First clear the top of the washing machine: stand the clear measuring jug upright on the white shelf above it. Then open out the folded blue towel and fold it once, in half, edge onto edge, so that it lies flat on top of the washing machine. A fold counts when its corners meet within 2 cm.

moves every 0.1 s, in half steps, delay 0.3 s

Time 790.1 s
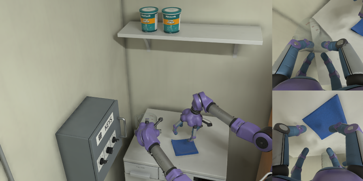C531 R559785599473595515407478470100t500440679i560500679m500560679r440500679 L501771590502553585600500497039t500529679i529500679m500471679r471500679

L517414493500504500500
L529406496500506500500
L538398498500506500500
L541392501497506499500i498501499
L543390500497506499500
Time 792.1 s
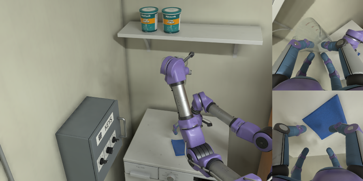C531 R559785599473595515407478470100t500440679i560500679m500560679r440500679 L545669585515553583598500482038t500529678i528500679m499471679r471500679

L561400491503504501500
L561400491
L561402491504502498500
L561402491504502498500
L555406493504502500500
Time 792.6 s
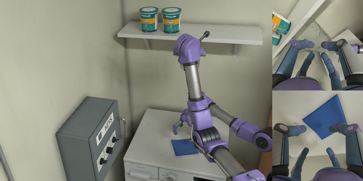C531 R559785599473595515407478470100t500440679i560500679m500560679r440500679 L559645583517552584598500480038t500529679i528500679m499471679r471500679

L547416500504502500500
L534428509506502499500i499499500m502499501
L521436518508502498500
L514440527508500498500
L509450525508500498500i498500499m502500500
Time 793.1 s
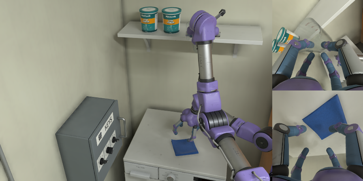C531 R559785599473595515407478470100t500440679i560500679m500560679r440500679 L574620582519550584598500478038t500529679i529500679m500471679r471500679

L506462520
L501480511506500499500
L500492504t500500499i498500498
hold
Li498501498m502501499
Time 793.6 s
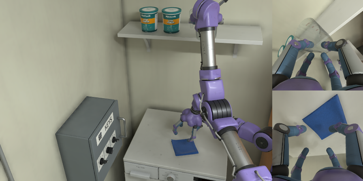C531 R559785599473595515407478470100t500440679i560500679m500560679r440500679 L577609587520546586597500478039t500529679i529500679m500471679r471500679

hold
hold
L505502518503500501500
L511504537505500502500
L518508556508502502500t500499500
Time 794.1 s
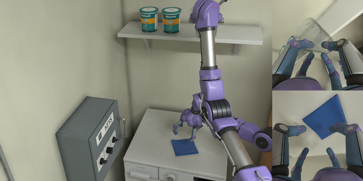C531 R559785599473595515407478470100t500440679i560500679m500560679r440500679 L577609588520546587598500478039t500529678i529500678m500471679r471500679

L520508564511502503500m501501500
L519510567511502503500
L519508567513502502500t500499500i497500500
L521508566513502502500m501502500
L519510562511502503500
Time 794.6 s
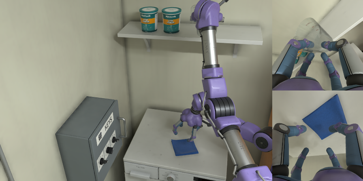C531 R559785599473595515407478470100t500440679i560500679m500560679r440500679 L581610602520541589597503476039t500529679i529500678m500471679r471500679

L515510546508500502500t500499500
L509512529505500502500i497499499
L504514516501500502500
L501516511498500501500
L502514508498500501500
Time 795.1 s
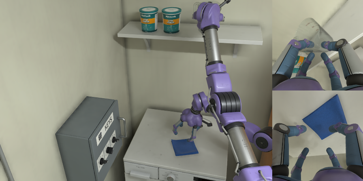C531 R559785599473595515407478470100t500440679i560500679m500560679r440500679 L585613615521536591597507475038t500529679i529500679m500471679r471500679

L501514506498500501500t500502500i500500499m502498500r498500500
L503508505500500500500
L503506505504500498500t500505500i504500499m502494500r495500500
L502504508t500505500i504500499m501494500
L500502509506500499500t500505500i506500499m500493500r495500500
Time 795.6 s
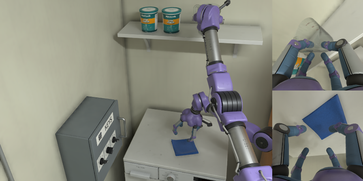C531 R559785599473595515407478470100t500440679i560500679m500560679r440500679 L585617617520538590597508475039t500530679i529500679m501471679r470500679

L501500506506500499500t500504500i506500499m499495500r496500500
L501502506506500499500t500505500i508500499m499495500r494500500
L501500506i507500500
L503500505504500498500t500505500i508501500m499495500r494500500
L501500506506500499500t500504500i506501500
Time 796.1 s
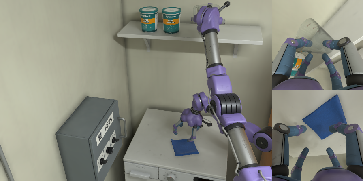C531 R559785599473595515407478470100t500440679i560500679m500560679r440500679 L586617619521533592597508475055t500537679i538500678m501463679r463500679

L501502506506500499500t500506500i507501500m499494500r495500500
L501500506506500499500i502500501m500496500r496500500
L501500506t500506500i503500501m500494500r494500500
L500498504504500498500t500516500i513499501m500484500r483500500
Lt500523500i521499501m500476500r476500500
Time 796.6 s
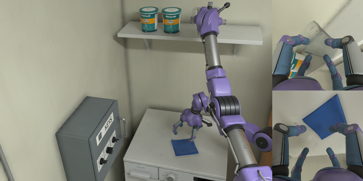C531 R559785599473595515407478470100t500440679i560500679m500560679r440500679 L586617620521529593597508476068t500544679i547501678m500457679r457500679

L500496500i519500500m500480500
L500494500
L500494500
L500496500
L500498500
